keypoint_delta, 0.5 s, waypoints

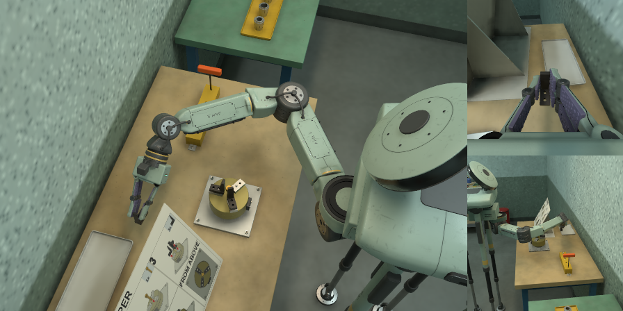R -241 1227 597, -31 57 -76, -93 -1 37, 16. Base. Camera 1351, 1 84 54, 100 -1 0

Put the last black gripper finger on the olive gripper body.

R684423571446501520467502527 B500500500
